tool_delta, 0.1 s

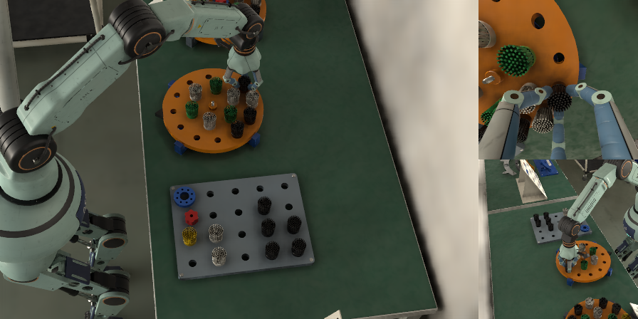R 52 1571 1249, 1 100 2, 92 -2 39, 27, tips 0 -19 145, 19 11 146, -20 12 145. Base. Camera 1649, 2 85 53, 100 -3 0

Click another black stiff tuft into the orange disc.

R499500505501500500485t500514493i480489489m519489490 B500500500
